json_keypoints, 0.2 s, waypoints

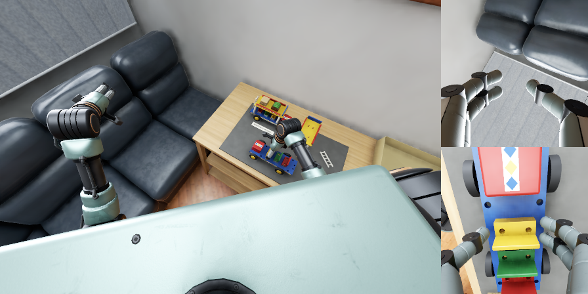R 395 -351 840, 1 0 -100, 71 -71 1, 65, tips 0 -41 146, 12 41 146, -12 41 146. L 592 312 1183, 89 17 -43, -37 82 -44, 31, tips 0 24 145, 12 -24 147, -12 -23 146. Base. Camera 115 -13 1563, 45 -9 -89, -21 -98 0
{"right": {"points": [393.3, -351.3, 959.8, 365.0, -321.2, 839.4, 425.1, -381.3, 840.3], "thumb": [0.0, -41.4, 145.5], "index": [11.5, 40.8, 146.5], "middle": [-11.5, 40.7, 146.3]}, "left": {"points": [485.7, 291.9, 1234.1, 583.0, 332.7, 1171.5, 601.5, 291.4, 1193.8], "thumb": [0.0, 24.1, 145.5], "index": [11.5, -23.8, 146.9], "middle": [-11.5, -23.3, 146.4]}, "base": [0.0, 0.0, 0.000]}

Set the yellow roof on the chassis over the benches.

{"right": {"points": [399.7, -368.8, 997.5, 362.7, -323.9, 876.9, 438.8, -414.9, 878.0], "thumb": [0.0, -60.5, 145.6], "index": [11.5, 59.3, 146.5], "middle": [-11.5, 59.7, 146.4]}, "left": {"points": [485.7, 291.9, 1234.1, 583.0, 332.5, 1171.5, 601.6, 291.3, 1193.8], "thumb": [0.0, 24.5, 145.7], "index": [11.5, -24.0, 147.7], "middle": [-11.5, -23.0, 146.3]}, "base": [0.1, 0.0, 0.000]}
